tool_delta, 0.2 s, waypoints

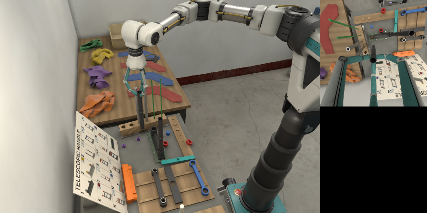R -107 627 828, -1 100 0, -39 0 -92, 17, tips 0 -16 199, 12 7 198, -12 7 198. Base. Camera 951, -1 65 76, 100 2 0

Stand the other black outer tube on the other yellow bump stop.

R524484502500501500485t500509497i490493496m511493495 B500500500
